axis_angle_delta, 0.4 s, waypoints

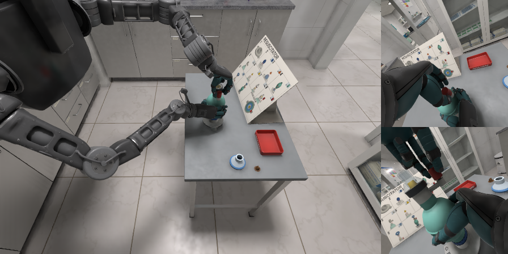R 580 211 117, 31 86 -40, 94 -33 0, 86, tips 15 -5 125, 22 98 127, 4 94 126, -12 92 122. L 591 165 234, 0 -2 -100, -81 -59 1, 28, tips 15 -25 125, 24 -68 125, 6 -68 126, -10 -40 66. Base. Camera 587 -448 748, -12 61 -78, 98 20 0

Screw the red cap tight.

right position: 0.0 0.0 0.0; rotation: -0.48 0.88 0.07 0.8; gripper: 7.2; thumb: -0.2 2.3 0.2; index: 0.0 -0.4 0.1; middle: 0.0 -1.0 -0.1; ring: 0.0 -0.4 0.0
left position: 0.0 0.2 0.0; rotation: 0.79 0.54 0.30 0.5; gripper: 2.6; thumb: 0.0 -0.3 0.0; index: 0.0 0.2 0.0; middle: 0.0 0.3 0.0; ring: 0.0 -0.1 0.0
base: 0.0 0.0 0.0
